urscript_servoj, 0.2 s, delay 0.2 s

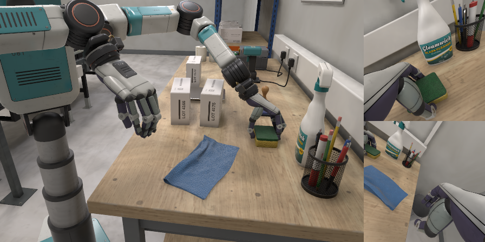R joints 97 17 -89 110 -120 76 -109, 470 111 1081, 0 0 -100, 89 45 0, 42, tips 15 19 122, 21 76 123, 4 76 123, -12 76 119, -28 78 107. L joints -32 95 6 99 49 -36 91, 478 548 922, 19 -18 -97, -69 -72 0, 63, tips 15 -9 122, 21 -86 123, 4 -87 123, -13 -87 120, -28 -87 105. Torso joints 443. Camera 919 -109 1319, -73 54 -42, 59 81 0
servoj([1.6966, 0.2978, -1.5599, 1.9198, -2.0889, 1.3319, -1.9092]) # right
rq_move(140) # right
set_thumb([0.015, 0.019, 0.122]) # right
set_index([0.021, 0.076, 0.123]) # right
set_middle([0.004, 0.076, 0.123]) # right
set_ring([-0.012, 0.076, 0.119]) # right
set_little([-0.028, 0.078, 0.107]) # right
servoj([-0.5507, 1.6653, 0.1091, 1.7242, 0.8483, -0.6305, 1.5826]) # left
rq_move(83) # left
set_thumb([0.015, -0.009, 0.122]) # left
set_index([0.021, -0.086, 0.123]) # left
set_middle([0.004, -0.087, 0.123]) # left
set_ring([-0.013, -0.087, 0.120]) # left
set_little([-0.028, -0.087, 0.105]) # left
set_torso([0.443])

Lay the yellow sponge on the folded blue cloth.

servoj([1.6978, 0.2971, -1.5595, 1.9236, -2.0896, 1.3347, -1.9054]) # right
rq_move(141) # right
set_index([0.021, 0.076, 0.122]) # right
set_little([-0.027, 0.078, 0.107]) # right
servoj([-0.3750, 1.5248, 0.0998, 1.7422, 0.8819, -0.7714, 1.3949]) # left
rq_move(128) # left
set_thumb([0.015, -0.011, 0.122]) # left
set_index([0.021, -0.080, 0.123]) # left
set_ring([-0.013, -0.080, 0.120]) # left
set_little([-0.028, -0.081, 0.107]) # left
